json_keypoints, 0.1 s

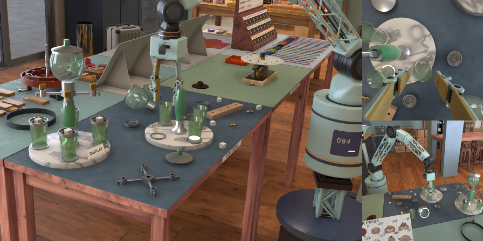R 390 -782 131, 1 -1 -100, -33 -94 1, 71. Camera 2210 -548 738, -93 -9 -36, -11 99 5
{"arm": {"points": [388.9, -780.8, 250.7, 404.9, -738.9, 130.5, 374.5, -824.6, 130.9]}}

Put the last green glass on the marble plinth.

{"arm": {"points": [349.8, -783.1, 274.8, 365.8, -740.8, 154.7, 335.4, -826.5, 155.0]}}
